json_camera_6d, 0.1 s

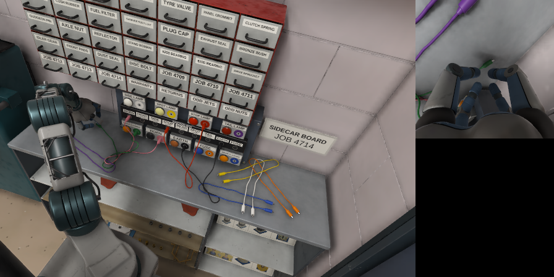R -531 -87 1224, 7 32 94, 47 -85 25, 33, tips 0 -26 157, 22 0 158, 0 26 158, -22 0 157. Base. Camera 1644, 14 -70 -70
{"arm": {"position": [-0.531, -0.087, 1.224], "rotation": [-0.881, -0.423, 0.210, 0.467, -0.848, 0.251], "gripper": 0.033, "thumb": [0.000, -0.026, 0.157], "index": [0.022, 0.000, 0.158], "middle": [0.000, 0.026, 0.158], "ring": [-0.022, 0.000, 0.157]}, "base": [0.000, 0.000, 0.000]}

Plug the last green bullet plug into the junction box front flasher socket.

{"arm": {"position": [-0.531, -0.088, 1.232], "rotation": [-0.869, -0.439, 0.227, 0.489, -0.833, 0.258], "gripper": 0.024, "thumb": [0.000, -0.021, 0.157], "index": [0.111, 0.000, 0.147], "middle": [0.000, 0.021, 0.158], "ring": [-0.111, 0.000, 0.147]}, "base": [0.000, 0.000, 0.000]}
